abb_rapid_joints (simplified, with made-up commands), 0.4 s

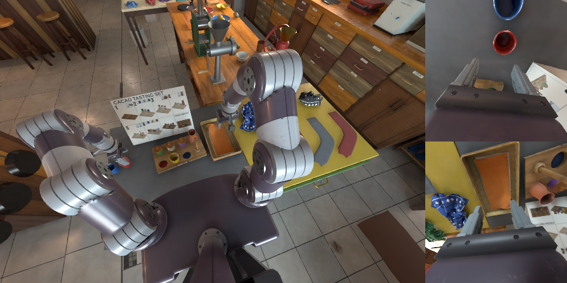R joints 5 5 37 106 2 23 -6, 415 -215 232, 16 0 -99, 0 100 0, 60. L joints 23 39 30 82 1 29 -110, 448 355 110, 0 -1 -100, 100 8 0, 72. Torso joints 827. Base. Camera 6 -19 845, 47 -15 -87, -30 -96 0
T_ROB_R: MoveAbsJ [4.7,4.7,37.2,105.8,1.9,23.1,-6.3], v10, fine, tool0;
T_ROB_R: g_MoveTo 60.4;
T_ROB_L: MoveAbsJ [23.4,39.1,30.5,81.9,1.0,28.6,-109.7], v10, fine, tool0;
T_ROB_L: g_MoveTo 72.1;
Set_torso [826.7];
Set_base [0.0,0.0,0.0];

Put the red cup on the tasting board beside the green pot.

T_ROB_R: MoveAbsJ [4.7,4.7,37.2,105.8,1.8,23.2,-6.2], v10, fine, tool0;
T_ROB_L: MoveAbsJ [27.2,46.2,28.4,75.0,0.2,30.1,-112.9], v150, fine, tool0;
